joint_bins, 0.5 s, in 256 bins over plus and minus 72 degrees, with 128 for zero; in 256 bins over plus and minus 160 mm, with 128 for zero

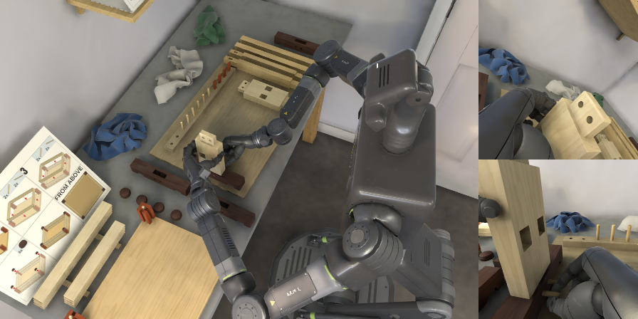R joints 51 54 -89 117 -21 -47 139, 467 -118 29, 38 61 -69, 92 -30 24, 0, tips 15 39 124, 16 58 125, 7 44 67, -10 41 60, -22 41 54. L joints 47 27 -56 94 86 -26 44, 492 -77 159, -24 -93 -27, -97 25 -1, 74, tips 16 -3 125, 21 -92 125, 5 -92 125, -12 -92 122, -28 -90 109. Torso joints 287. Base. Camera 183 617 1223, 16 -53 -83, -97 -25 -3

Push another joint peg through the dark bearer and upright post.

128 126 128 127 129 127 127 1 128 128 128 128 128 128 128 128 128 128 128 128 128 128 128 128 128 128 128 128 128 128 158 128 128 128 128 128 128 128 128 128 128 128 128 128 128 128 128 128 128 128
